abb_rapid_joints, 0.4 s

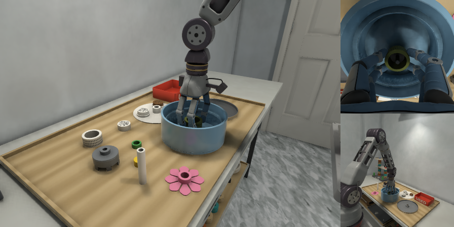R joints -17 29 118 0 33 -73, 759 139 66, 0 0 -100, 0 100 0, 39, tips 19 -27 146, 18 28 146, -18 27 146, -18 -27 146. Torso joints 361. Base. Camera 509 640 362, 50 -75 -44, -83 -56 1
MoveAbsJ [-16.9,29.4,117.5,-0.1,33.2,-72.9], vmax, fine, tool0;
g_MoveTo 38.6;
Set_thumb [19.0,-26.9,146.0];
Set_index [18.4,27.7,145.8];
Set_middle [-18.4,27.1,146.0];
Set_ring [-18.4,-27.0,146.0];
Set_torso [361.3];
Set_base [0.0,0.0,0.0];

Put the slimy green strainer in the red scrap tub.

MoveAbsJ [-16.7,23.5,115.4,-0.1,41.3,-73.1], vmax, fine, tool0;
g_MoveTo 24.2;
Set_thumb [18.5,-14.5,142.4];
Set_index [18.4,8.5,140.3];
Set_middle [-18.4,8.0,140.5];
Set_ring [-18.4,-7.9,140.5];
